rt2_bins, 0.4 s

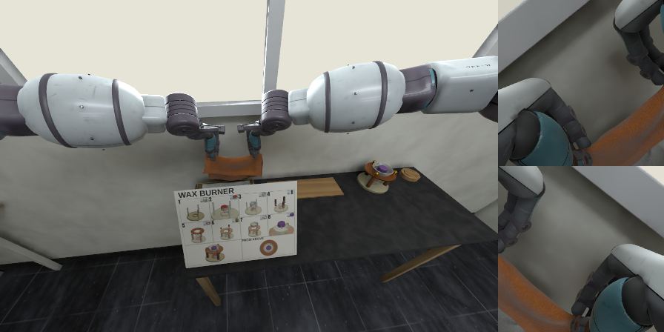R 688 -76 284, 0 0 -100, 99 17 0, 0, tips 22 52 151, 29 72 154, 6 69 153. L 684 90 286, 1 0 -100, -99 16 0, 0, tips 23 -50 152, 29 -71 154, 6 -68 153. Base. Head -5 42. Camera 159 -6 694, 74 -7 -67, -9 -100 0

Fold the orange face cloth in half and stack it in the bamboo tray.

0 128 128 128 128 128 128 255 128 128 128 128 128 128 128 128 128 128 128 128 128 128 128 255 128 128 128 128 128 128 128 128 128 128 141 128 128 128
